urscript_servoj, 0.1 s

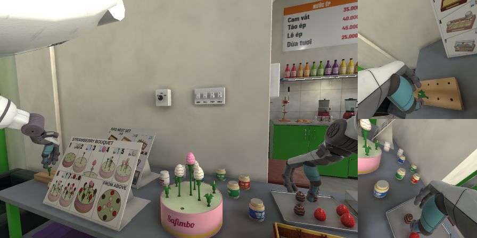R joints 93 65 -103 79 115 -33 -41, 742 -471 93, 1 0 -100, 79 62 1, 44, tips 21 25 153, 33 90 154, 9 90 155. L joints 110 82 -123 95 45 -48 66, 611 703 110, -9 15 -99, -86 -51 0, 31, tips 21 -33 154, 34 -84 155, 9 -84 155. Torso joints 535. Base. Camera 34 -296 417, 92 37 -9, 37 -93 -2
servoj([1.6184, 1.1267, -1.7974, 1.3745, 2.0082, -0.5801, -0.7130]) # right
rq_move(160) # right
set_thumb([0.021, 0.025, 0.153]) # right
set_index([0.033, 0.090, 0.154]) # right
set_middle([0.009, 0.090, 0.155]) # right
servoj([1.9132, 1.4286, -2.1459, 1.6497, 0.7807, -0.8377, 1.1530]) # left
rq_move(189) # left
set_thumb([0.021, -0.033, 0.154]) # left
set_index([0.034, -0.084, 0.155]) # left
set_middle([0.009, -0.084, 0.155]) # left
set_torso([0.535])
set_base([0.000, 0.000, 0.0000])

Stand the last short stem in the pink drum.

servoj([1.6186, 1.1278, -1.7971, 1.3756, 2.0084, -0.5798, -0.7133]) # right
rq_move(161) # right
set_thumb([0.021, 0.026, 0.153]) # right
servoj([1.8721, 1.4089, -2.1495, 1.6297, 0.7511, -0.8062, 1.1988]) # left
rq_move(207) # left
set_thumb([0.021, -0.039, 0.154]) # left
set_index([0.034, -0.079, 0.155]) # left
set_middle([0.009, -0.078, 0.155]) # left
set_base([0.000, 0.000, -0.0001])
